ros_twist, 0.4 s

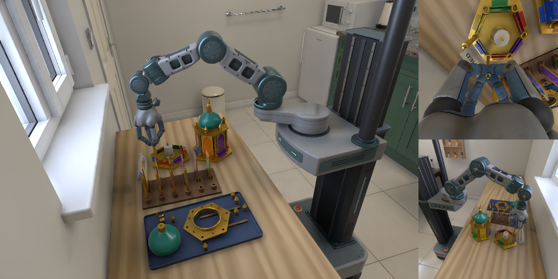R 665 -197 130, 0 0 -100, -21 98 0, 5, tips 0 -12 156, 12 0 157, 0 12 157, -12 0 156. Base. Camera 665 800 730, -20 -82 -54, -96 28 -7

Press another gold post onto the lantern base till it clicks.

twist: {linear: {x: 0.000, y: 0.000, z: 0.000}, angular: {x: 0.00, y: 0.00, z: 0.00}}
gripper: {position: 0.023}
thumb: {thumb_x: 0.000, thumb_y: -0.022, thumb_z: 0.001}
index: {index_x: 0.024, index_y: 0.000, index_z: 0.001}
middle: {middle_x: 0.000, middle_y: 0.022, middle_z: 0.001}
ring: {ring_x: -0.021, ring_y: 0.000, ring_z: 0.001}
cmd_vel: {linear: {x: 0.000, y: 0.000}, angular: {z: 0.000}}
